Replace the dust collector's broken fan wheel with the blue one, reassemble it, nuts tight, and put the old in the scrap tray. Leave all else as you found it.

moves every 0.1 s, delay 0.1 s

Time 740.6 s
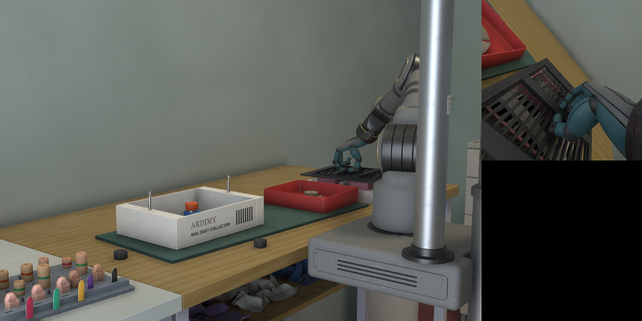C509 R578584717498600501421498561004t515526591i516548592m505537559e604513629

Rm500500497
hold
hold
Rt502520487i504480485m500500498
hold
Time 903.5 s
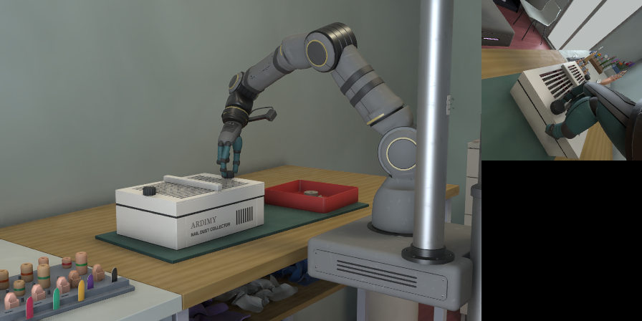C509 R495566631500600500454500411029t512512604i513569605m506537562e548496596

hold
hold
Ri501490499
Ri501490499
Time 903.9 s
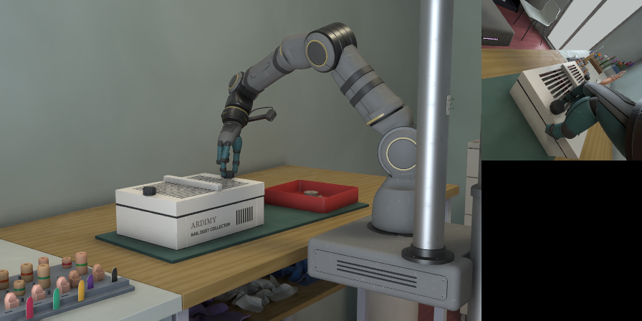C509 R495566631500600500454500411028t512512604i512569606m506537562e548496596

Ri501489499
R501500503
R500500505
R500500506i501489498
R499500507
R500500508i501489498
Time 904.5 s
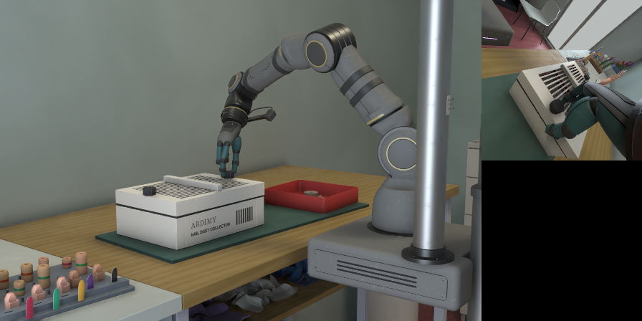C509 R495566631500600500454500411028t512512604i512568606m506537562e548497596

R500500508
R501500508i502489499
R502500508
R503499508
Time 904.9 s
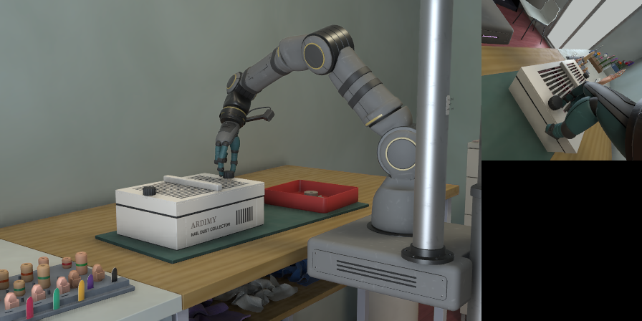C509 R494567633500600500454500411027t512512604i512566605m506537562e547498597

R504499508
R505499507
R505500507i502497500
R505500506i501500500
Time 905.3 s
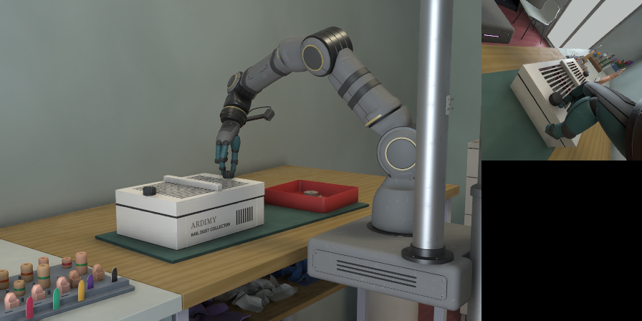C509 R494566635500600500454500411024t512512604i513560604m506537562e547498598

R506500505i501504501
R506500504i500505501
R507500503i500506501
R508500502i500506501
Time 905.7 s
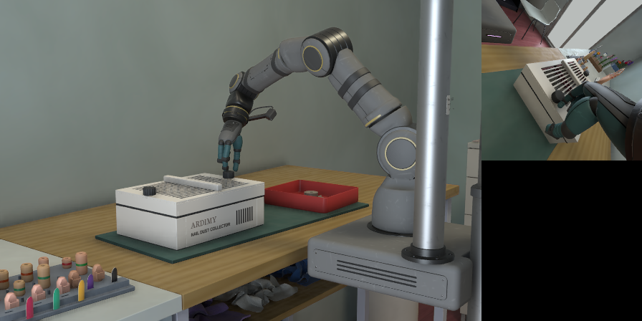C509 R496566637500600500454500411024t512512604i514560605m506537562e547499599

R509500501i500506500
R509500499i500506500
R508500497i501506500
R507500496
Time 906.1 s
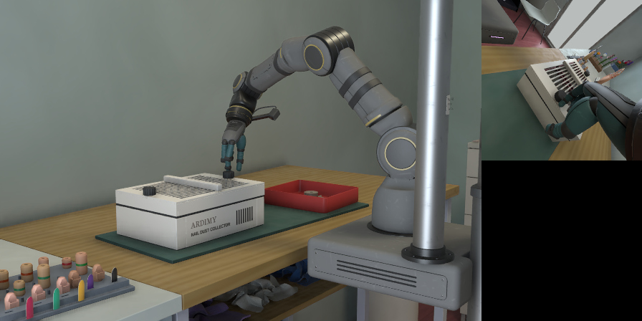C509 R498566638500600500454500411025t512512604i513564605m506537562e548498599

R507500494i501506500
R506501493i501507500
R504501492i501508500
R503501492
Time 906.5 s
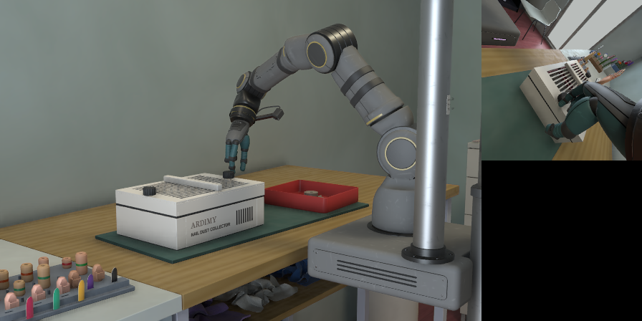C509 R500566637500600500454500411025t512512604i513563605m506537562e549497598

R501501491i500510500
R500501491
R498501491i498511500
R497500492i498512500
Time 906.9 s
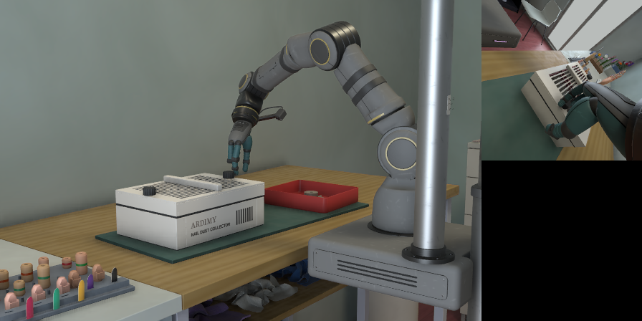C509 R501566635500600500454500411025t512512604i515563605m506537562e550495597

R495500492
R494500493i497512500
R493500494
R493500495
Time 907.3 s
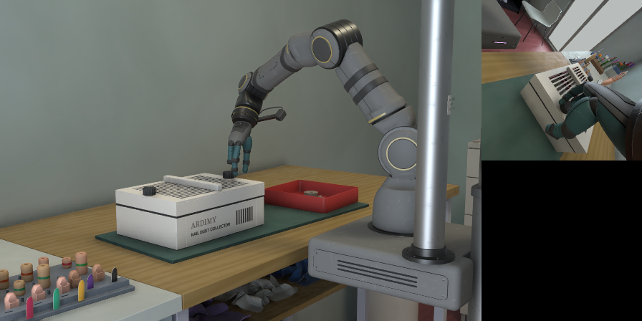C509 R501567632500600500454500411028t512512604i515569605m506537562e551495596

R494500496i496502500e496500496
R494500497i497498500
R495500498i498495500
R495500499i500494500
